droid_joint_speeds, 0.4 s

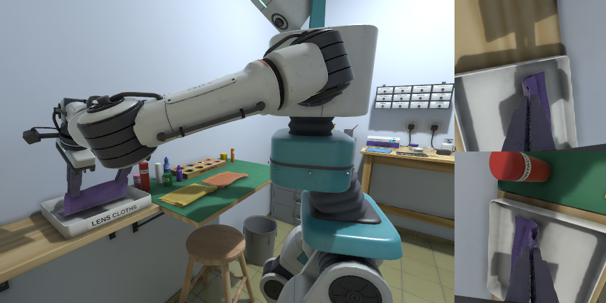R joints 90 -7 -107 55 73 -61 -3, 640 75 91, 49 5 -87, -84 29 -45, 3. L joints 69 31 -64 68 62 -70 -77, 685 206 92, 43 -15 -89, 84 -29 45, 3. Torso joints 327. Base. Camera 71 628 336, 31 -93 -21, -95 -31 -1

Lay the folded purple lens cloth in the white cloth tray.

[-0.08, -0.01, -0.05, 0.08, -0.09, 0.03, 0.14, 0.96, -0.12, 0.08, -0.02, 0.13, -0.04, 0.04, 0.06, 0.96, 0.000, 0.000, 0.000, 0.000]
